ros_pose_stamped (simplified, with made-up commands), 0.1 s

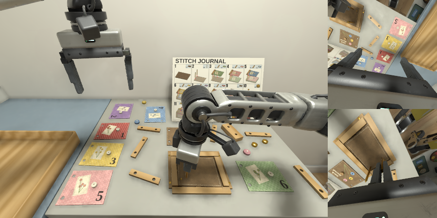R 348 -122 87, -1 0 -100, -86 51 0, 7. L 465 74 296, 0 0 -100, 0 100 0, 110. Base. Head -10 36. Camera 127 -15 453, 80 -14 -58, -17 -99 0
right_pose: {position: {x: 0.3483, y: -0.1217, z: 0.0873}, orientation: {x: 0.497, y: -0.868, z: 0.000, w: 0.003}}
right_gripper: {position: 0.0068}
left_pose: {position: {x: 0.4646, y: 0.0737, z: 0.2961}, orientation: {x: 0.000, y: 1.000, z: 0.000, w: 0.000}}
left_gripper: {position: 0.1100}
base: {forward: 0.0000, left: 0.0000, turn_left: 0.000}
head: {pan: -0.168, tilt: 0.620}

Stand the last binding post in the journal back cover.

right_pose: {position: {x: 0.3491, y: -0.1167, z: 0.0873}, orientation: {x: 0.496, y: -0.868, z: 0.000, w: 0.003}}
right_gripper: {position: 0.0000}
base: {forward: 0.0000, left: -0.0001, turn_left: 0.000}
